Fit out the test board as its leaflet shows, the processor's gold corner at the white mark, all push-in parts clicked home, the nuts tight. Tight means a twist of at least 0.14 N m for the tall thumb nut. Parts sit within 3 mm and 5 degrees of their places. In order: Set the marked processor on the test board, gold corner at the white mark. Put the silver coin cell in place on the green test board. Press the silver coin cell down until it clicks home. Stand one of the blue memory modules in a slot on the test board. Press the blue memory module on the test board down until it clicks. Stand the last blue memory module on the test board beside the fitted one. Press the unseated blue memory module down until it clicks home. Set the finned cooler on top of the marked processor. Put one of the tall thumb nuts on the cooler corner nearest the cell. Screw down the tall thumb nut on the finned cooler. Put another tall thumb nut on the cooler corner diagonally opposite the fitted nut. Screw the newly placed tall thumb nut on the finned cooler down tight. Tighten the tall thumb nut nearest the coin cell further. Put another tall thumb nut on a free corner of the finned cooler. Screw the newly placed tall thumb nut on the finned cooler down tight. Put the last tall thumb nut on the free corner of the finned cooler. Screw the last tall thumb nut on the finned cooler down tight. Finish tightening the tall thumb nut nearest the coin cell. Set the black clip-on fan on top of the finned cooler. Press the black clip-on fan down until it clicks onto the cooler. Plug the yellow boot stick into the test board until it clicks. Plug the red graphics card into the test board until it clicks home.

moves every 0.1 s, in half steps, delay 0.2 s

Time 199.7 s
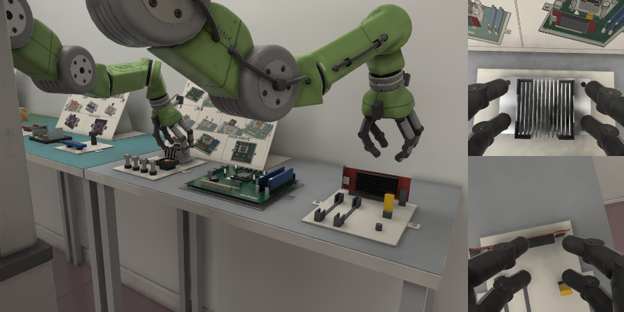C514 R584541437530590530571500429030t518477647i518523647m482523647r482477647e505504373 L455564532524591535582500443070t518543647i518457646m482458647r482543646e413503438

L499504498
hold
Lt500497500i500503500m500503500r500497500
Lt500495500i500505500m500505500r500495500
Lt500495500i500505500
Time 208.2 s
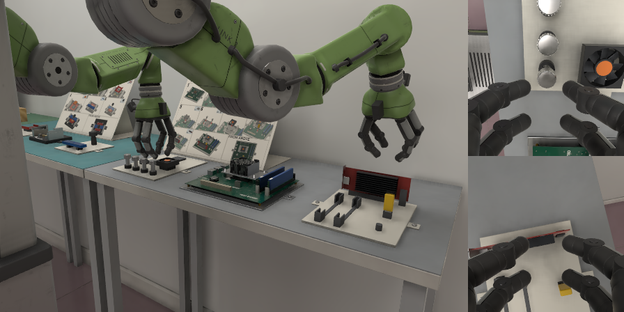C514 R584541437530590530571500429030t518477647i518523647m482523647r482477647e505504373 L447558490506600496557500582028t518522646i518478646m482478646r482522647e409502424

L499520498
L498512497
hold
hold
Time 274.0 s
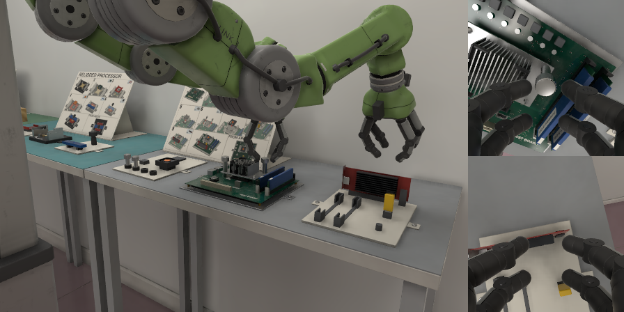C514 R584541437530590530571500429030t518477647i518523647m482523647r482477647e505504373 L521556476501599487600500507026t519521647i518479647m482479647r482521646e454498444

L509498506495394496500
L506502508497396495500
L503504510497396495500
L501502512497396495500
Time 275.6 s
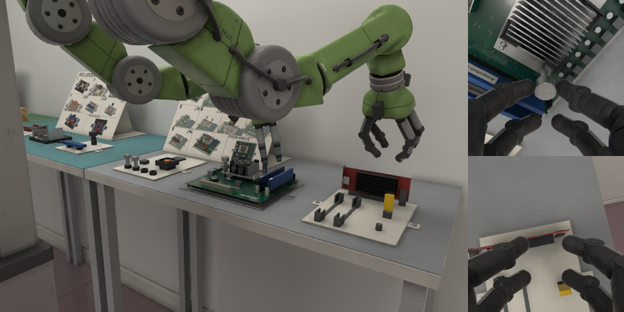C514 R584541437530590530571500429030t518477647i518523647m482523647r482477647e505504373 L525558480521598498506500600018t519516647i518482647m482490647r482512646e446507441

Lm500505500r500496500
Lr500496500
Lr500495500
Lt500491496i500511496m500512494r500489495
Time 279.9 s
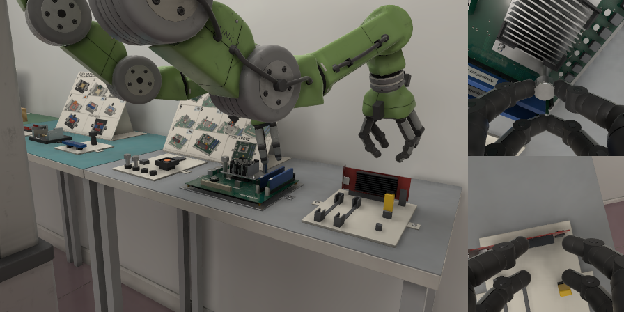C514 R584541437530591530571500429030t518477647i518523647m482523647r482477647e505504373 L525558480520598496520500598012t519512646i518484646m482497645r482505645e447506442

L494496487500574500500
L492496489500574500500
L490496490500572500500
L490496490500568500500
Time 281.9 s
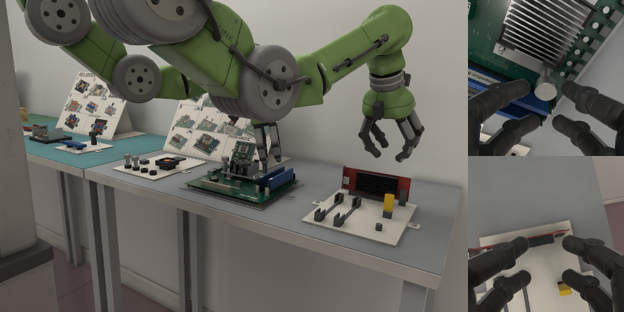C514 R584541437530590530571500429030t518477647i518523647m482523647r482477647e505504373 L525557480521598498508500600030t519522646i518477646m482483646r482517646e446507441

Lt500495500i500504500m500505500r500495500
Lt500494500i500504500m500505500r500495500
Lt500494500i500505500m500506500r500495500
Lt500500499i500499500m500505500r500495500
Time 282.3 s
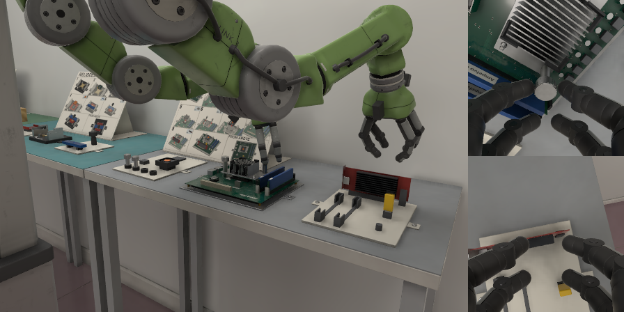C514 R584541437530591530571500429030t518477647i518523647m482523647r482477647e505504373 L525558480521598499506500600018t519516647i518482647m482489647r482512647e446507441

Lt500500499m500504500r500495500
Lt500481491i500525489m500522487r500478488
Lt500465480i500545471m500541467r500459468
L499498498500504500500t500457468i500554453m500550447r500451448
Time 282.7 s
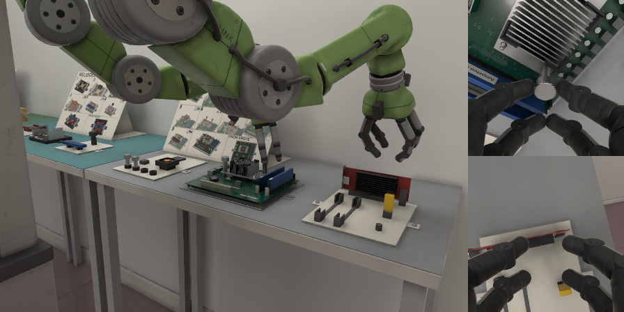C514 R584541437530590530571500429030t518477647i518523647m482523647r482477647e505504373 L525558480521598499506500600018t519516647i518482647m482494647r482507647e446507441

L498496494500530500500m500549449r500452450
L497496490500556500500t500459469m500548450
L496496488500570500500r500453452
L494496487500574500500t498460470
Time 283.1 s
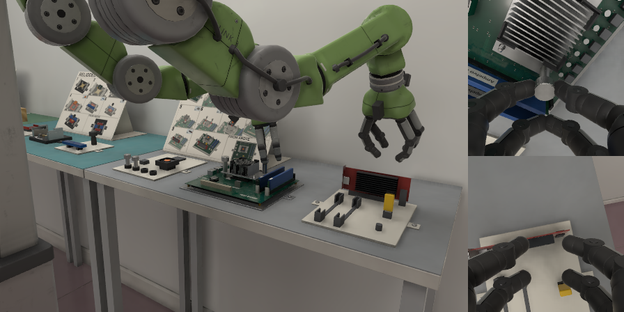C514 R584541437530591530571500429030t518477647i518523647m482523647r482477647e505504373 L525558480520598496520500598012t519512646i518484646m482496645r482504645e447506442

L492496489499574498500
L492496489499574498500
L490496490500574500500
L490496490500568500500
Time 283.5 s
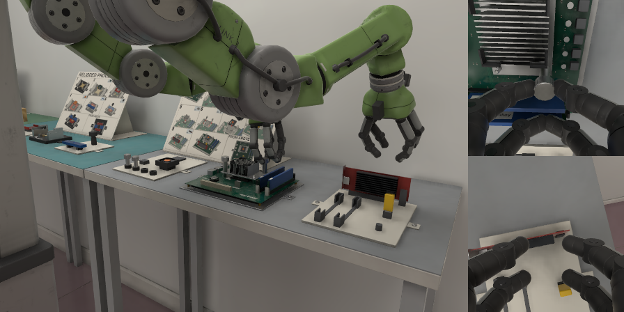C514 R584541437530591530571500429030t518477647i518523647m482523647r482477647e505504373 L524558478516598486567500574012t519512646i518484646m482496645r482505645e450502444

L493496493500544500500
hold
hold
hold
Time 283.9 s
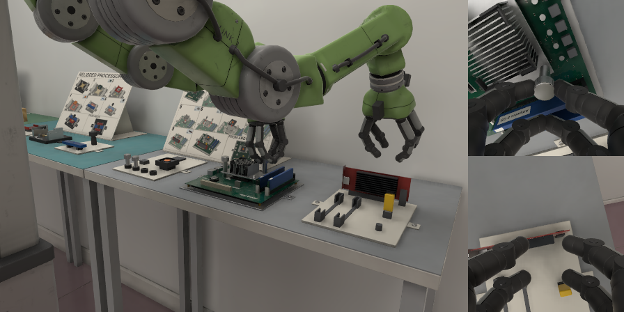C514 R584541437530591530571500429030t518477647i518523647m482523647r482477647e505504373 L523558477509598481590500543012t519512646i518484646m482496645r482505645e452500446

L496496498t499477488i500533482m500530480r500470480
L494496499500496500500t500499500i500501500m500501500r500499500
L496496501502480499500t500501500i500499500m500499500r500501500
L500498503502462499500t500501500i500499500m500499500r500501500
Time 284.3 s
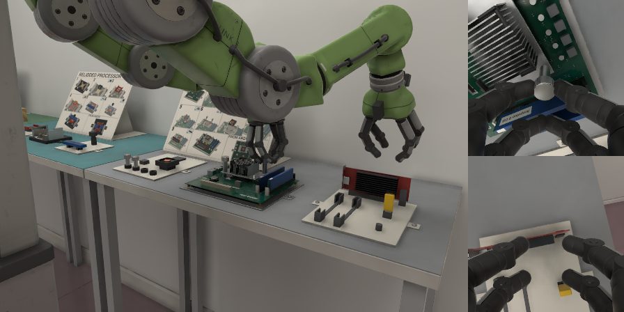C514 R584541437530591530571500429030t518477647i518523647m482523647r482477647e505504373 L523558477509598481590500544013t520513646i518484646m482495646r482505645e452500446

L502498506500430500500t500501499i500499499m500499499r500501499
L504498509498400501500t500501499i500498500m500499499r500501499
L504498509500388500500t499506499i500493500m500490500r500510500
L503498510500392500500t499508500i500494500m500488501r500512501
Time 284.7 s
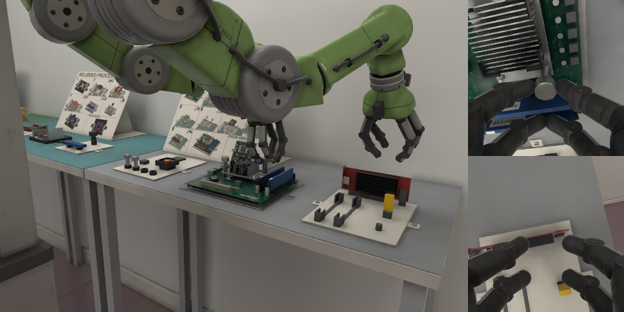C514 R584541437530590530571500429030t518477647i518523647m482523647r482477647e505504373 L524557478516598486566500575018t520516646i518482646m482493646r482508646e450502444

L500500507500426500500t499505501i500497500m500489501
L498498504500466500500t500498501i500503500m500503501r500498501
L497500500500488500500m500504500r500496500
Lt500495500i500504500m500505500
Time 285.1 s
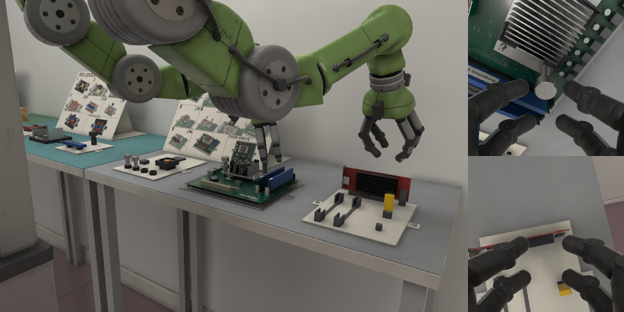C514 R584541437530590530571500429030t518477647i518523647m482523647r482477647e505504373 L525557480521598499507500600029t519522647i518477646m482483647r482518646e446506441

Lt500495500i500504500m500506500r500495500
Lt500495500i500504500r500495500
Lt500495500i500504500m500505500
L497498500t499500500i500504500m500506500r500495500
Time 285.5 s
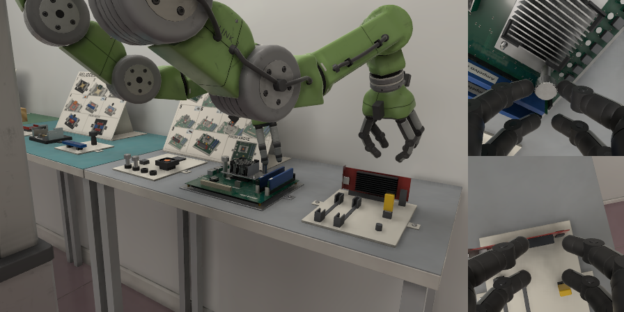C514 R584541437530591530571500429030t518477647i518523647m482523647r482477647e505504373 L525558480521598499505500600018t519516647i518482646m482490647r482512647e446507440

Li500499500r500495500
Lt500501499r500495500
Lt500489496i500513495m500512494r500489494
Lt500473486i500536480m500534476r500467477
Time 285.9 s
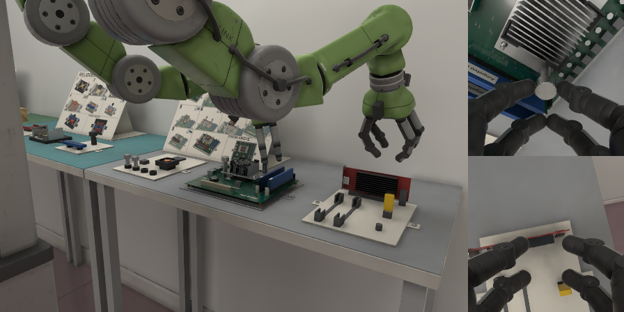C514 R584541437530590530571500429030t518477647i518523647m482523647r482477647e505504373 L525558480521598499505500600018t518516647i518482647m482494648r482507647e446506440

Lt500461474i500551461m500548454r500453456
L496498498500506500500t500459469i500553453m500550447r500451450
L497496495500530500500t500460470i500553454m500549449r500452452
L499496491500556500500
L496496488500570500500t500461471
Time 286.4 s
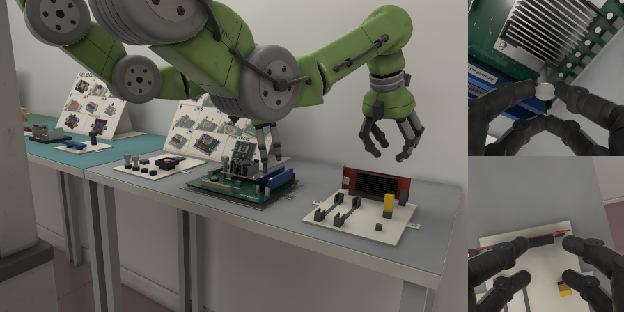C514 R584541437530591530571500429030t518477647i518523647m482523647r482477647e505504373 L525558480521598498510500600012t518513645i518485645m482496645r482505645e447506441

L494496487500574500500
L492496489500576500500e515488514
L494496487499574498500e516486513
L496496488499574498500e518482512
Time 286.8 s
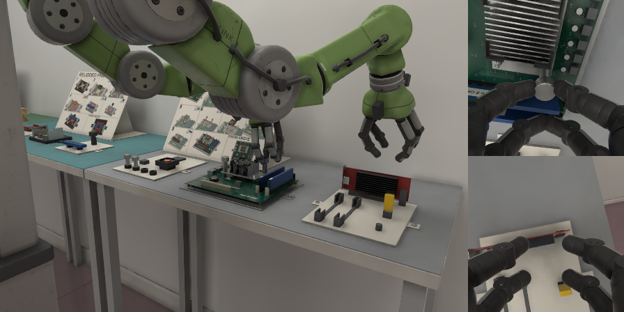C514 R584541437530590530571500429030t518477647i518523647m482523647r482477647e505505373 L524558478517598489556500583011t520512645i518485645m482496645r482505645e449503444

L497496485500570500500
L503494480499546498500t498467476i500547458
L506494484
hold
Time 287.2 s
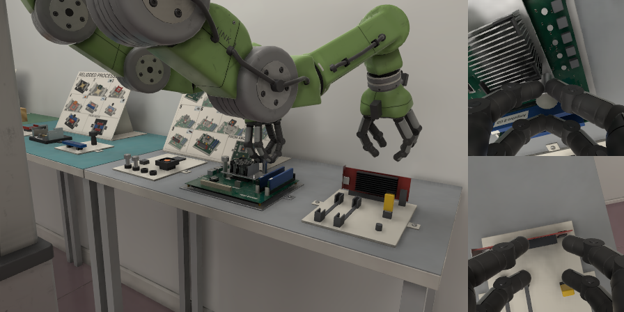C514 R583541438530591530571500429030t518477647i518523647m482523647r482477647e505505373 L521558478509598482589500546000t523506642i518490644m482496645r482505645e451501446

hold
Lt495469477i500547459m500548451r500453454
Lt495477484i500538472m500538467r500463469
Lt496497498i500513494m500510492r500490493
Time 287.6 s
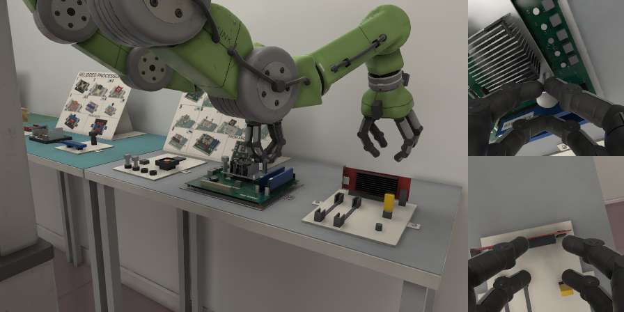C514 R583541438530590530571500429030t518477647i518523647m482523647r482477647e505505373 L521558478509598482590500544000t523505642i518490644m482496645r482505645e452501446

Lt497513504i500491502m500486501r500514502
Lt496517504i500488502m500483501r500516502
Lt496518504i500486502
Lt497512502i500490502
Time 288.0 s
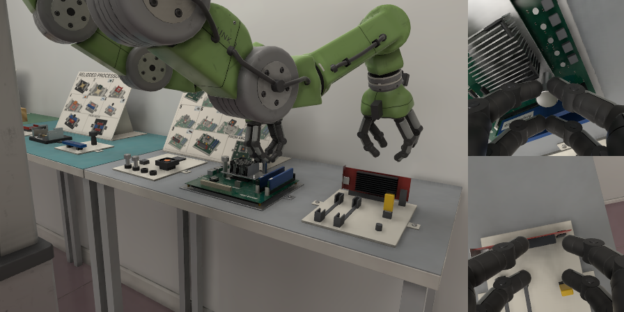C514 R583541437530590530571500429030t518477647i518523647m482523647r482477647e505505373 L522558478509598482590500543009t522512644i518487645m482491645r482509644e452501446

Lt499502501i500497501m500496501
L497496502500500500500t500497500i500501500
L495484503r500501500
L490472503500494500500
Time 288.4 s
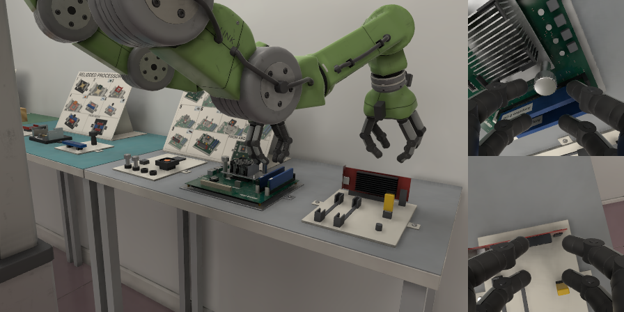C514 R584541436530590530571500429030t518477647i518523647m482523647r482477647e505505373 L523557476509598481591500542032t518524647i518476647m482478647r482521646e452500446

L470474506501468502500
L447484508502438503500i500501500
L430492513502416503500
L421498517501406502500
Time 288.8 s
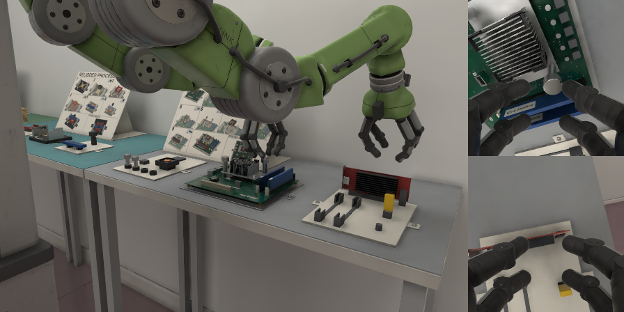C514 R584542437530591530571500429030t518477647i518523647m482523647r482477647e505505373 L517553478512598485578500562028t519522647i518478647m482478647r482521646e447504444

L421500517500406500500
L430502515499414498500
L451506510499438498500
L470510506499462498500
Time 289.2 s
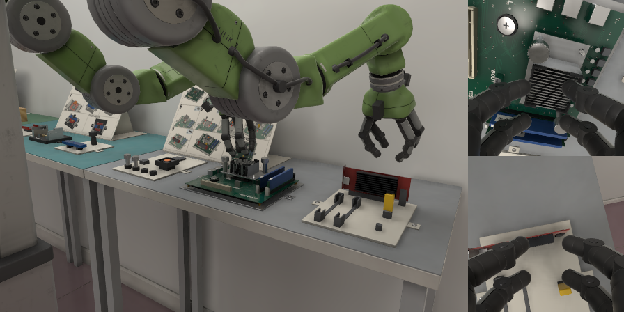C514 R584541437530590530571500429030t518477647i518523647m482523647r482477647e505505373 L502553481520598496523499597027t519522647i518478647m482478647r482521646e432513437

L485506503499484498500
L496502501500496500500
hold
L499498498
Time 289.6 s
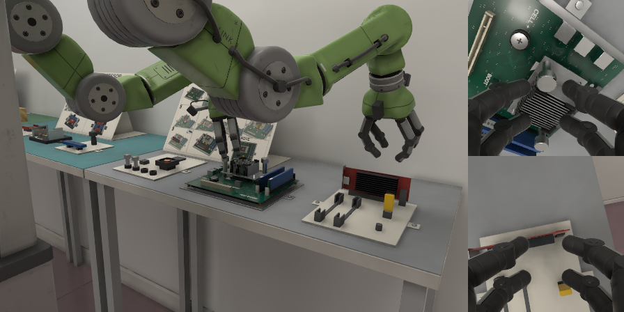C514 R584541437530591530571500429030t518477647i518523647m482523647r482477647e505505373 L498554483521598499505500600027t519522647i518478647m482478647r482521646e429515435

L497500500
L499512498
L500522500t500496500i500503500m500503500r500498500
L500516500t500494500i500505500m500506500r500496500
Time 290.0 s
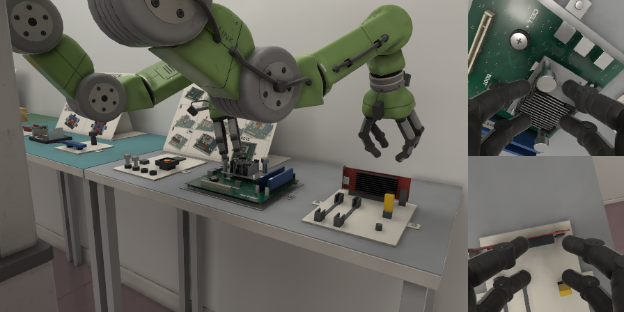C514 R584541437530590530571500429030t518477647i518523647m482523647r482477647e505505373 L498555483521598499505500600027t519522647i518478647m482478647r482521646e429515435

Li500505500r500496500
Lt500494500i500505500m500506500r500496500
Lt500494500i500505500m500506500r500496500
Lt500499500i500501500m500506500r500496501
